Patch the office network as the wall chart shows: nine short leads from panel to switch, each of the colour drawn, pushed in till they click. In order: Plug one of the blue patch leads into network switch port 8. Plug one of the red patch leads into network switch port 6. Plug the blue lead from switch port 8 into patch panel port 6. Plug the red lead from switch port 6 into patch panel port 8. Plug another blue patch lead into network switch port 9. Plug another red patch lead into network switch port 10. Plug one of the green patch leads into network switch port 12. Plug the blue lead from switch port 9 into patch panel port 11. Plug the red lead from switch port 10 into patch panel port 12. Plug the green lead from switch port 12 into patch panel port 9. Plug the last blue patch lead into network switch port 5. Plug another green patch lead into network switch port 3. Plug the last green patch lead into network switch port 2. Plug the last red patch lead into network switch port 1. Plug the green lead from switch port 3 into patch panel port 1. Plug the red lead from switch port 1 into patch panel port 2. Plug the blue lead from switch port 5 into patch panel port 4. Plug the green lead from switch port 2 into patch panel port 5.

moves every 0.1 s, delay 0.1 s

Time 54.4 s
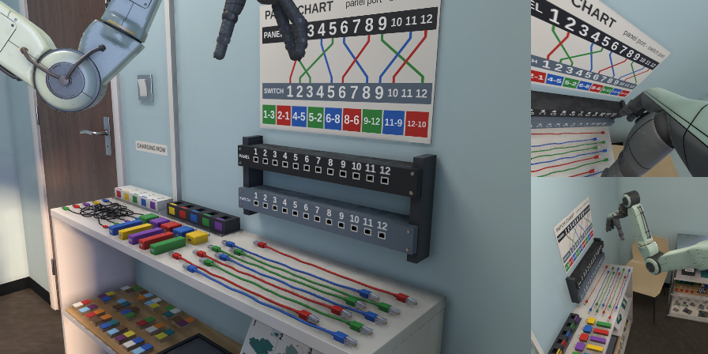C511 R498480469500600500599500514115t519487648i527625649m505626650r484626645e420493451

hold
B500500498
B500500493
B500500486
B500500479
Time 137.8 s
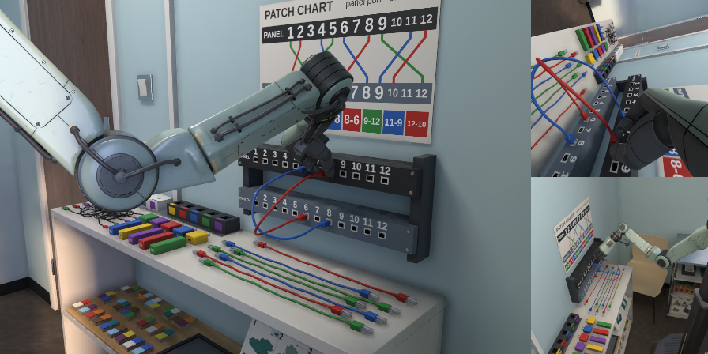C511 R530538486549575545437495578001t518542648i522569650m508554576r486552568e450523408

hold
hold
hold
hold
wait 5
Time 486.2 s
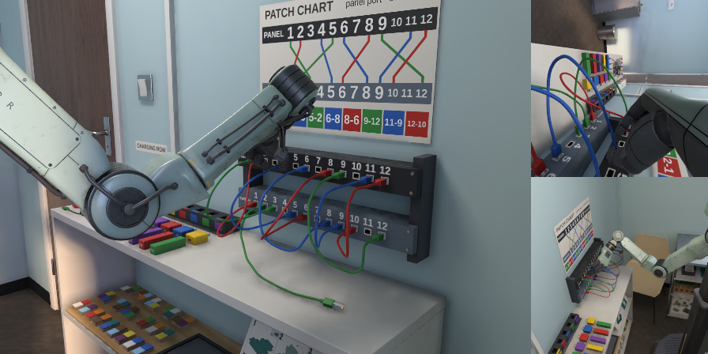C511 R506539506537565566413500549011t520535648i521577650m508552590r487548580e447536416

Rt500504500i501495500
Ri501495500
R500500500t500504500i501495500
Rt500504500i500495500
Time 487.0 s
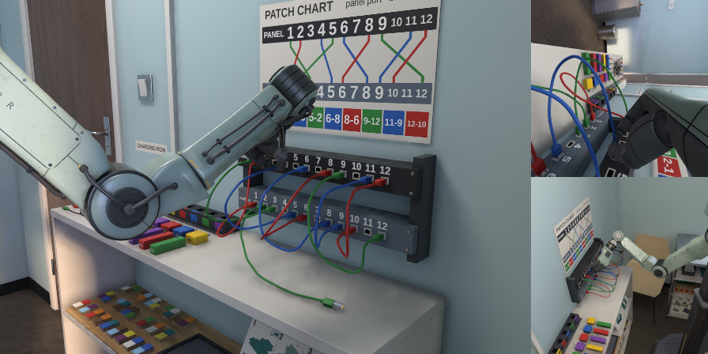C511 R506539506537565566413500549000t520541649i522568651m508552590r487548580e447536416

Rt503532487i506468485m500499496r500500496
Rt505540481i508461478
Rt505540481m500500496r500500496
Rm500500496r500500497
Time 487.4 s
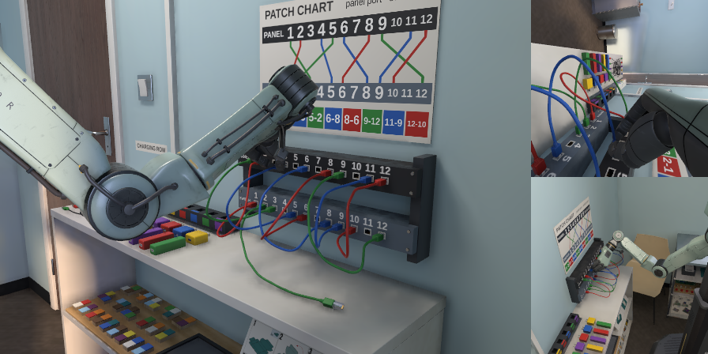C511 R506538506537565566413500549000t521543648i522565650m508551586r487548575e447536416

Ri508463479m500500496r500500497
R500501502i508462479m500500496r500501497
R502501504m500500496r500501497
R504501506
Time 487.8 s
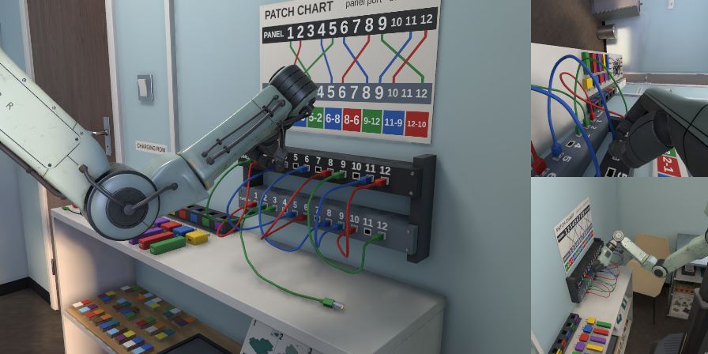C511 R506539506537565566413499550000t521543648i522565650m508552580r487549571e447536417

R507501508m500500497r500501497
R509502511
R512503514m500501498r500501498
R513503515
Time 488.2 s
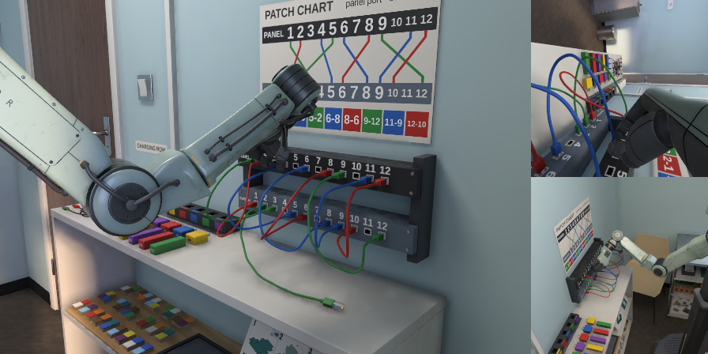C511 R507538507536566566413499549000t522543648i522565650m508552578r486550569e448535417

R513504515m500502499r500501499
R514504515
hold
hold
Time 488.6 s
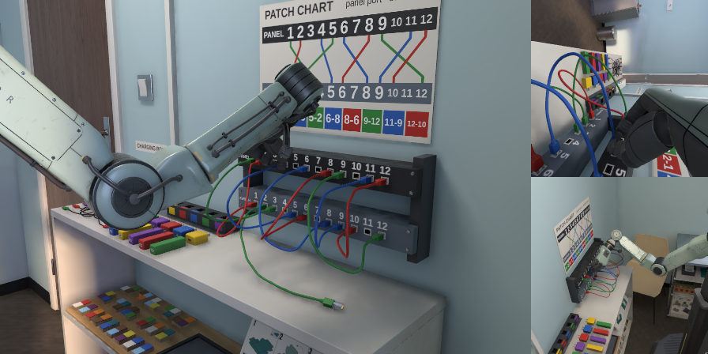C511 R507538508536566566413499548000t523544648i523566650m508554576r486551568e450533419

R512505513t502538482m500500499
R507502508501501500500t501533485i506466482m500500501r500500501
R502500502t499517494i503484493m500499506r500498505
R499502500t497499500i499504499m499501509r500497508
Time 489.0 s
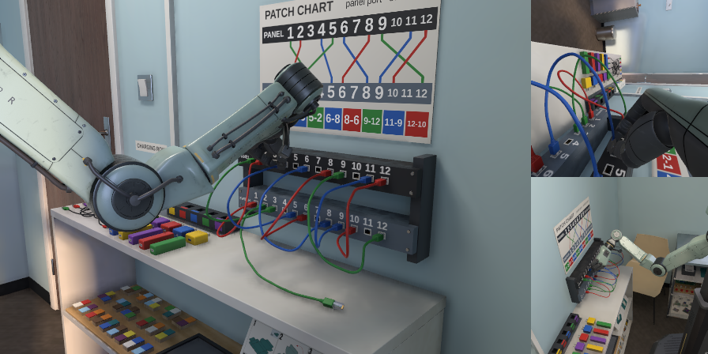C511 R507538508536566566413498549000t523544648i523566650m508553578r487551569e449534418

R497504499500500499500t497493501i498510500m499499511r500499507
Rt497492501i498510500m500499508r500499507
R498501500500499499500t498493500i498508500r500500505
Rt499497500i499503500
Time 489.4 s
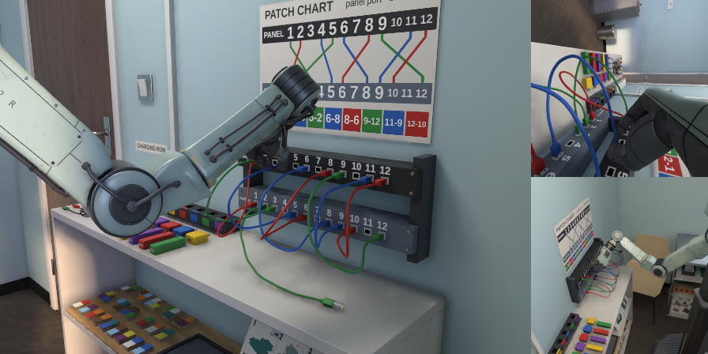C511 R506539507537566566413499549009t519536649i521576650m508552589r487548579e448535417

Rt500500499i499500500
Rt500504500i500499500
Rt501506500i501496500
Ri500495500
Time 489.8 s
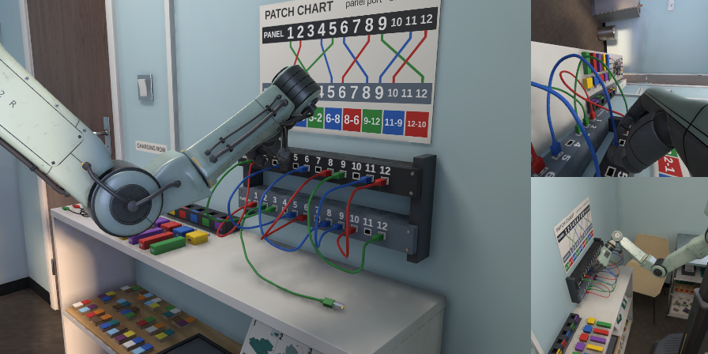C511 R506539507536566566413500549007t519538649i521575650m508552590r487549580e448535417

Rt500505500i500495500
Rt500499500i500495500
Ri501495500
Ri501495500
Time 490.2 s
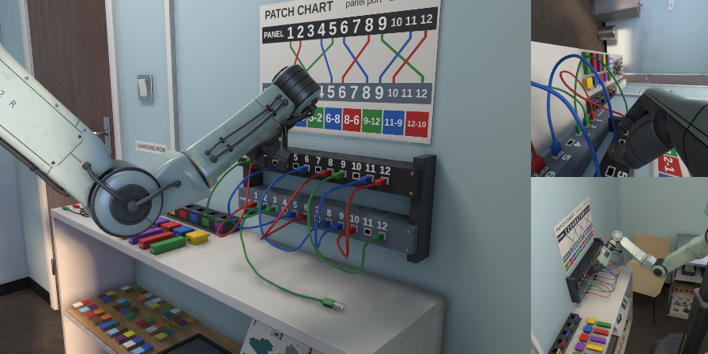C511 R506539507536566566413500549003t519539649i521569650m508552590r487549580e448535417

Ri501495500
Ri500495500
Rt501508498i501493498
Rt502524492i504478490m500500497r500500497
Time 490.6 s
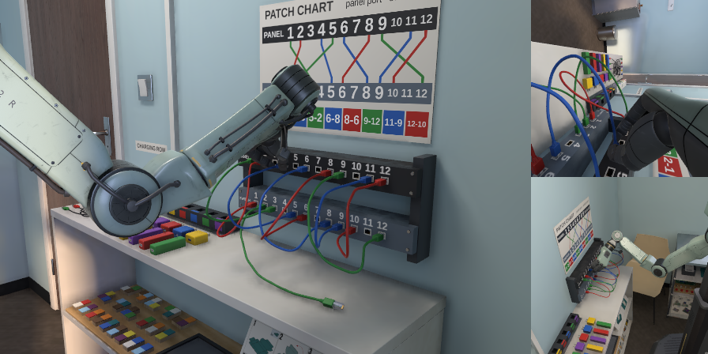C511 R506539507536566566413500549001t519539649i522565651m508552590r487549580e448535417

Rt504538485i507465482m500499496r500500496
Rt505540482i508462479
Rm500500496r500500497
Rt504538482i508462478m500500496r500500497
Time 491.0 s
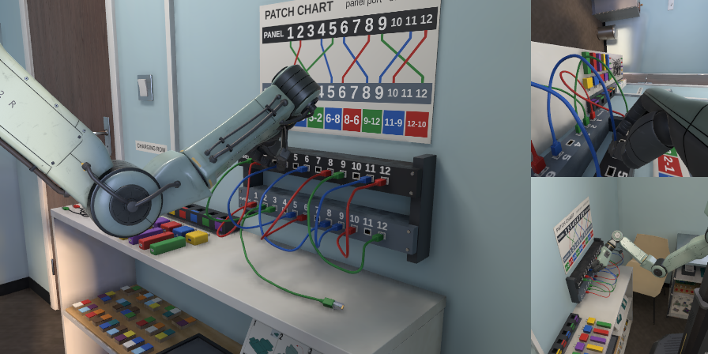C511 R506539507537566566413500549000t522547647i522563650m508552585r487549576e448535417

R502500503i508463479m500500496r500500497
R503500504m500500496r500501497
R506500507i508462479m500500496r500501497
R509501510
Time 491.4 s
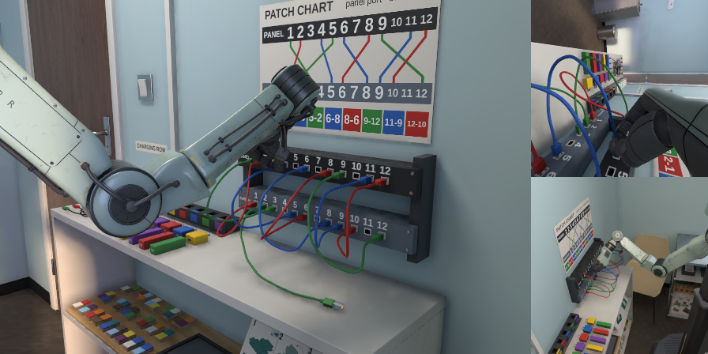C511 R507539507537566566413499549000t523548647i522564650m508552580r487550572e448535417

R511501513m500501497r500501497
R513502515
R515503517
R516505518t498533484i508459478m500501498r500501498
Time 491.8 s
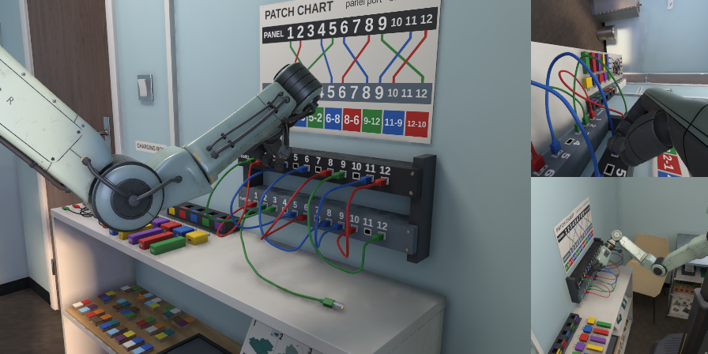C511 R507538508536567565413499549000t527549647i522565651m508553577r486551569e450533419

R516505518
hold
R516506518
Rt497533484i508457477
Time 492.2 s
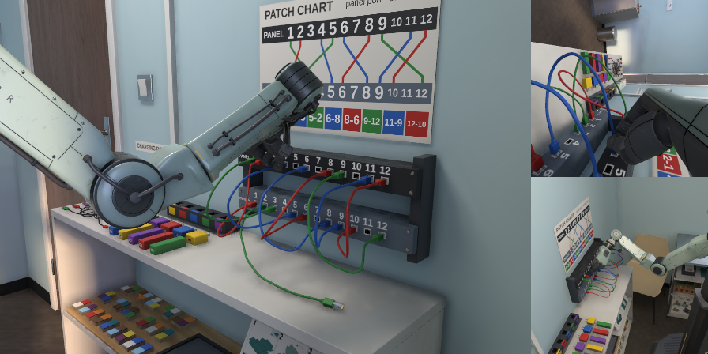C511 R507538508536567565412499548000t528550647i523566651m508554575r486551567e450532419

hold
hold
R508503510501501499500t498531484i508458477
R502500502501501500500t496521490i505469485m500500503r500499503
R501500500t493501498i501494495m500499507r500499506
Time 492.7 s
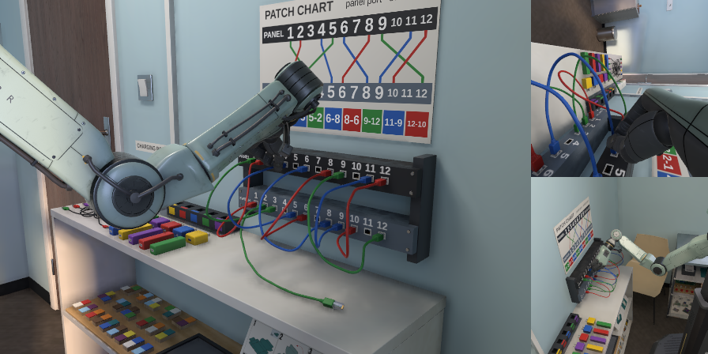C511 R507538508536567565413499549000t528549647i522564651m508554575r486551567e449534418

R500499499t492486501i498515500m500497510r500497511
R498495495501500499500t491484501i498515499m500498510r500498509
R495490491501500499500t491484501i498516500m500500507r500499506
R492486484500503500500t496492501i499505500
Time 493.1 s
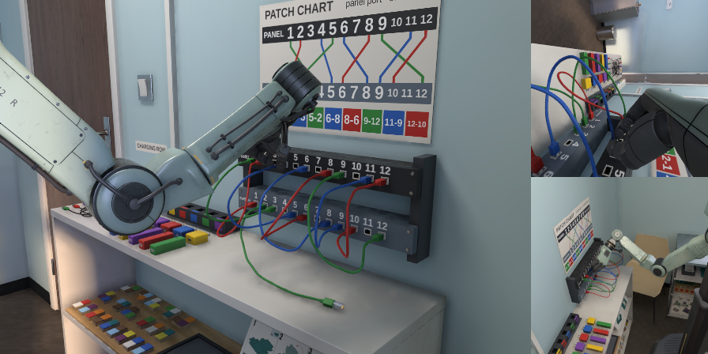C511 R506536506537566566413499549008t520537648i521576650m508551587r487548578e448535417

R489484476498507501500t500499500r500500501
R486488468497513502500t501502500m499501501
R483494462496519503500i500498500
R483499459496524504500
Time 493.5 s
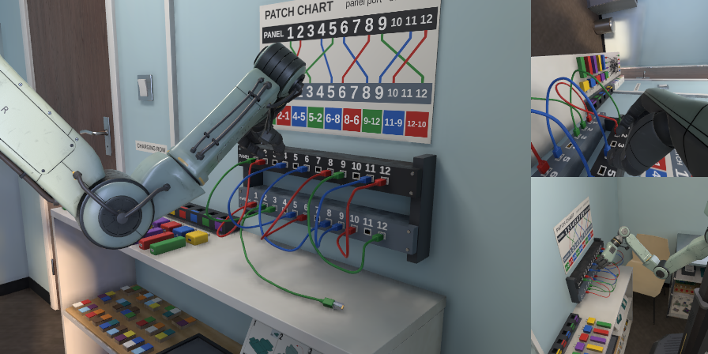C511 R501531494545569557422499562014t519533648i520579650m508552589r487548580e441542411

R485504456496528504500
R486509453496531504500
R489515450496535503500
R493522451497537502500
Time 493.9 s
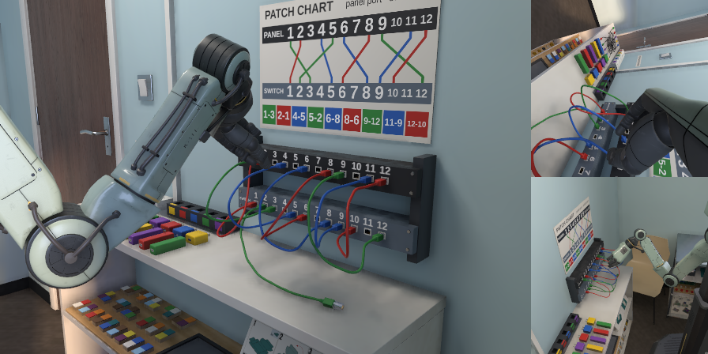C511 R495533473560574530455500589013t519534648i520578650m508553589r487548580e425552401

R497530456499537500500
R501538461500535498500
R504545469500532496500
R508549475500530494500
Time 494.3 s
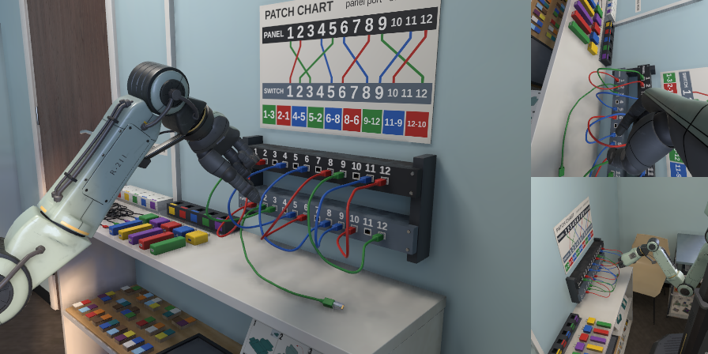C511 R495547453566575495507500600013t519534648i520578650m508553589r487548580e401558389

R512550481499526491500
R514550486498522490500
R517550490498519490500
R522549495498516489500
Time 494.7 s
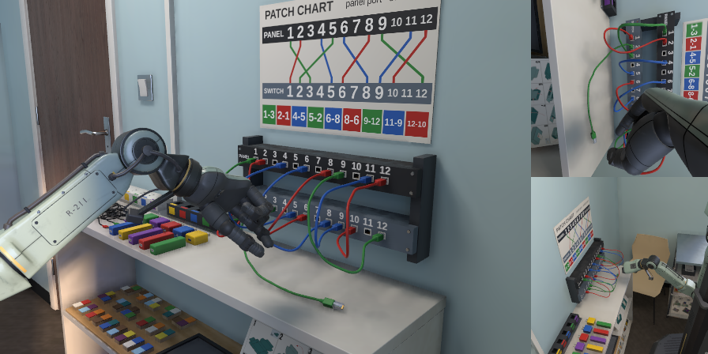C511 R501568444568567469544498590013t519534648i520578650m508553589r487548580e390559381

R527545501498513489500
R531535511498508491500
R533524520498504494500
R532512525499502497500
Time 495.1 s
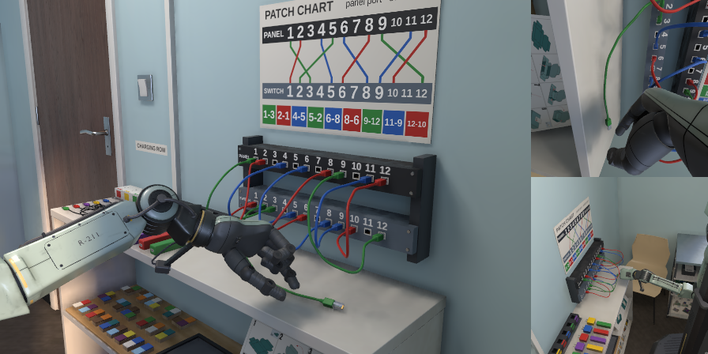C511 R513585445569556455558493581013t519534648i520578650m508553589r487548580e397559388

R528504526
R519501520
R511500512
R505499506
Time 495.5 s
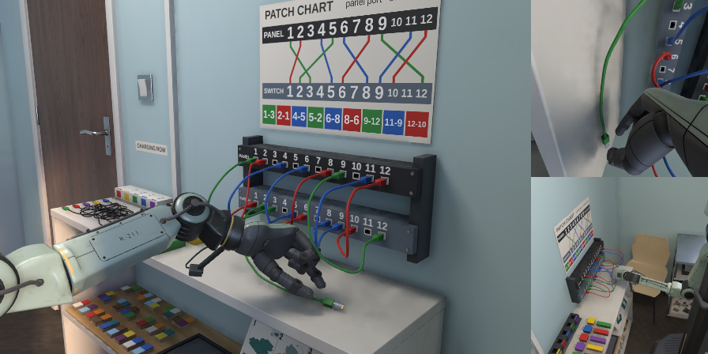C511 R523587454570555454559493580013t519534648i520578650m507553589r487548580e406557396

R502499502500500500500
Rm501500500
hold
R500501500
R503503498
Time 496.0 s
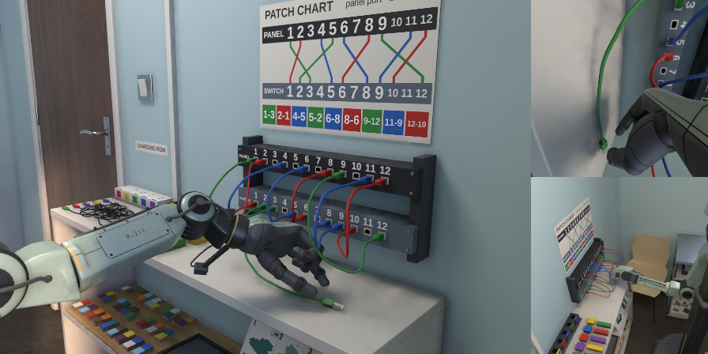C511 R524587455570555454559493581013t519534648i520578650m508553589r487548580e406557396

R506506496500499500500
R509509495m499500501
R509512495
R507511496
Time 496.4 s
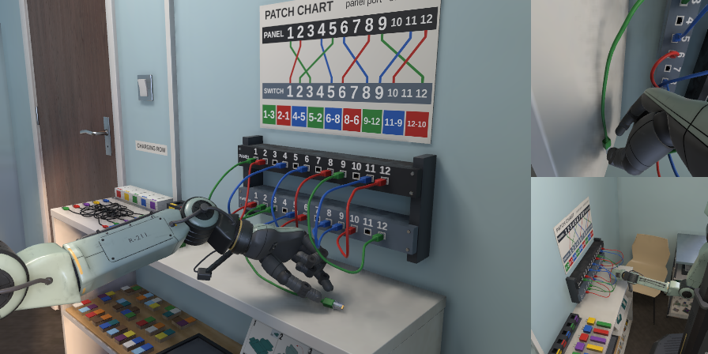C511 R527590454570554454558493581012t519534648i520578650m508553590r487548580e407557396

R503509498
R501505499
R500503500m500500499
R500502500t501500500
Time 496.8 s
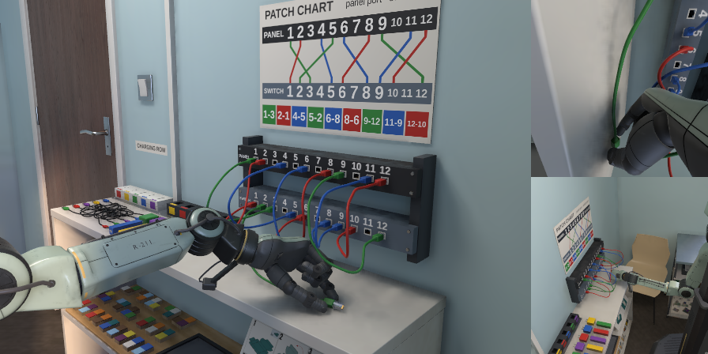C511 R529593453570554454558493581012t518534648i520578650m508553590r487548580e408557396

hold
R501501500500500500500t503500501
hold
Rt503501500i500499500
R500501499t502505500i500496500
Rt502506500
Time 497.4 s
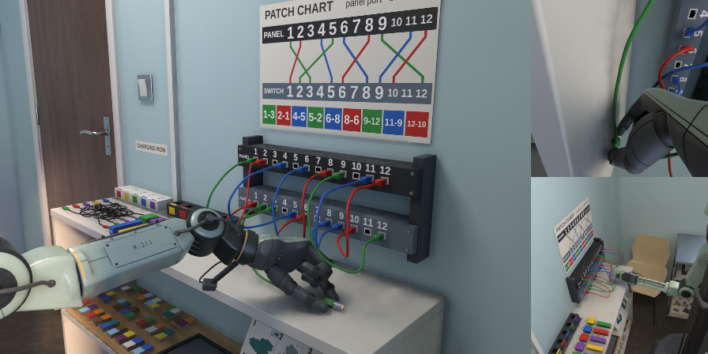C511 R529593453571554454558493581011t518535649i521577650m508552589r487548580e408557396

Ri501496500
Rt502505500i501496500
Rt502506500i501496500
Ri499500500
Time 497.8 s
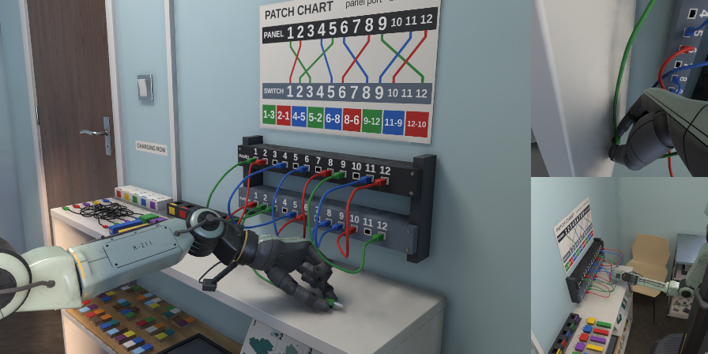C511 R529593453571554454558493581004t518540649i521573650m508552589r487548580e408557396

Rt502506499i500495499
Rt502511497i501489497m500500497r500500497
Rt503515495i503483495m500500496r500500496
Rt503515495
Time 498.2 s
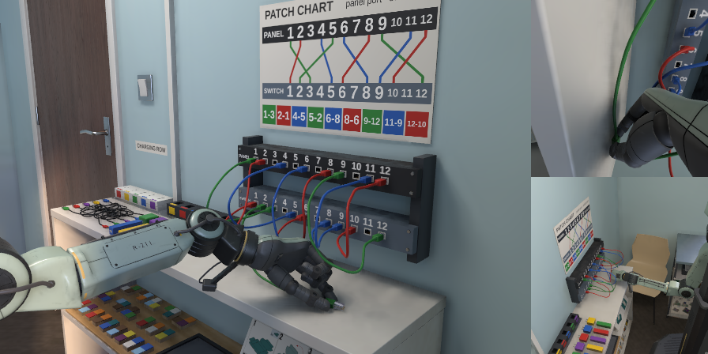C511 R529593453571554455558493581000t518543649i521572650m508553587r487549577e408557396

Rm500500496r500500497
Rm500500496r500500497
Rr500500497
Rm500500496r500501497
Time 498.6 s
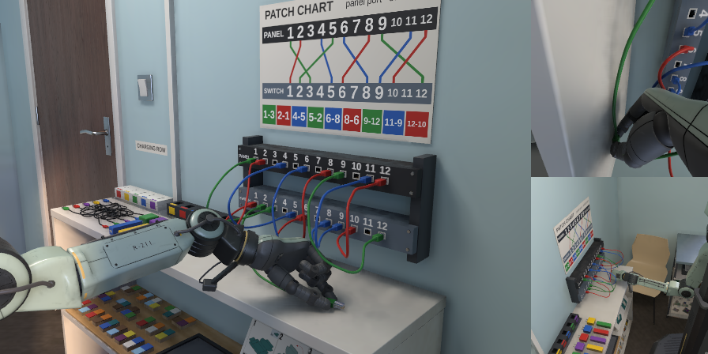C511 R529593453571554455558493581000t517544648i522572650m508553582r487549573e408557396

Rr500501497
R500499500m500500496r500501497
R499496499
R495491495t504511497i502487496m500501497r500501497
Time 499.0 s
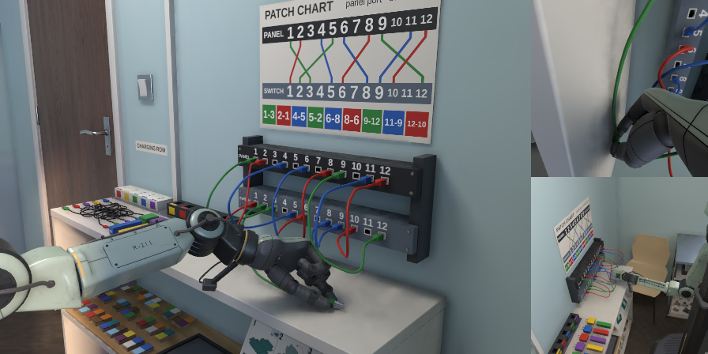C511 R529593453571554455558493581000t517544648i522572650m508553579r487550570e407557396

R489489489t503507498i501491497
R480491480t503505499i500493498r500502499
R472492475500499500500t503506499i501492498r500501500
R466494476500497502500t503509498i501490497
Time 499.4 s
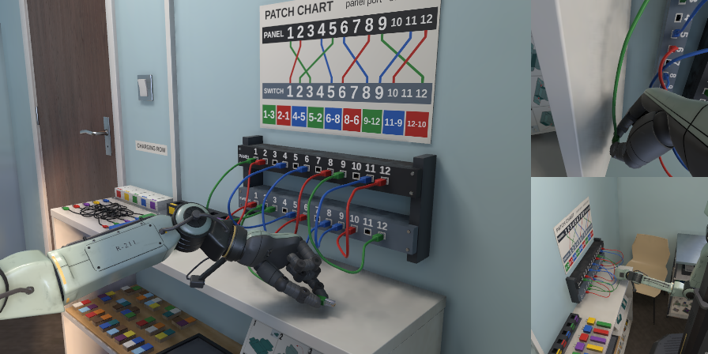C511 R520589445571555455557493582001t518542649i521572650m508554576r487551568e399559389

R462494482500494505500t503511497i502489497
R459492495500489507500t503512496i502488496
R458489507500484509500t503513496i502486496
R457487514500480509500t503514496i502485495r500500499
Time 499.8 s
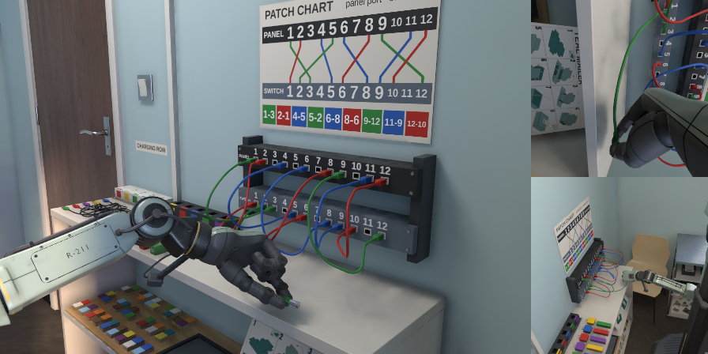C511 R502585443572562467543497590000t518543648i522571651m508554576r487551568e386559378

R458485519500478508500
R461485520500477507500
R465484521500476505500
R471481522500476503500
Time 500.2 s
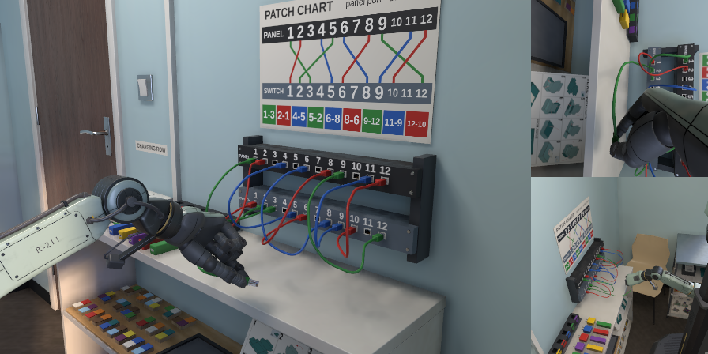C511 R485579452573568492511500599000t517543649i522571651m508554576r487551567e380558373

R477476522500477501500
R482470521501477500500
R487463520502476499500
R492457517502476497500
